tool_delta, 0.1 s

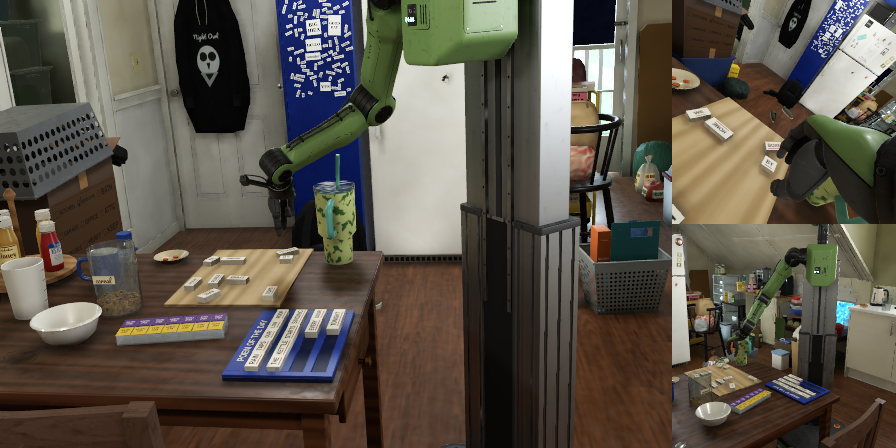R -185 526 1799, -5 100 6, 5 -5 100, 31, tips 15 24 125, 24 70 126, 7 70 126, -10 40 66. Base. Camera 653, -2 28 96, 100 7 0

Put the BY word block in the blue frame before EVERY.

R491541527497498503499t500499500i500500500m500499499r500500499
